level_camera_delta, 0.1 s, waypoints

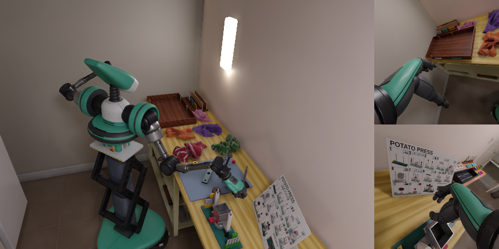R 307 999 965, 15 97 18, 82 -3 -57, 32, tips 15 23 124, 24 71 126, 6 70 125, -10 40 66, -21 39 60. L -468 794 1835, 0 100 0, -50 0 -87, 96, tips 15 12 123, 21 -106 124, 4 -106 125, -13 -107 122, -28 -104 102. Base. Camera 2044, 2 52 86, 100 -4 0

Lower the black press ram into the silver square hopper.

R521499553511508492501t500500500i500500500m500501500l500500500 L500500500500500500500 B500500500
